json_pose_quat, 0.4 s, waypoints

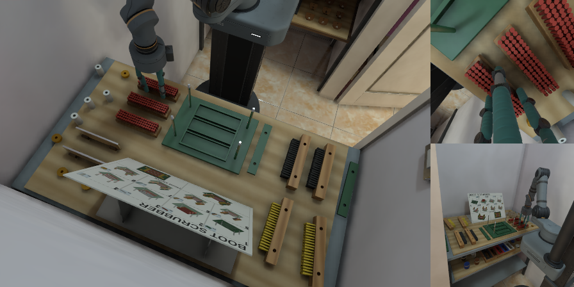R 421 -151 44, 0 0 -100, 100 -1 0, 58. Base. Camera 887 205 838, -40 -11 -91, -37 93 5
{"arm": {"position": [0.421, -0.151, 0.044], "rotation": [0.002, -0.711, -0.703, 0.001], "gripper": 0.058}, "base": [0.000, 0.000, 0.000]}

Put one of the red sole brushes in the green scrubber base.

{"arm": {"gripper": 0.036}}
